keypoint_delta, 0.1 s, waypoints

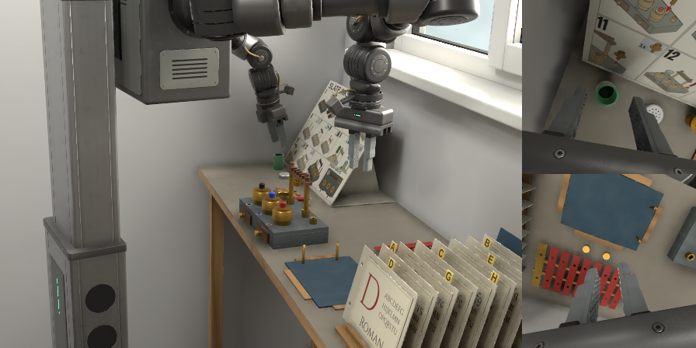R 217 448 1499, 0 100 0, -77 0 64, 22. L 71 608 2265, 26 96 13, 44 0 -90, 48. Base. Camera 701, 1 30 95, 100 -3 0

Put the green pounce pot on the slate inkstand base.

R500501500 L500503500501500501500500501 B500500500
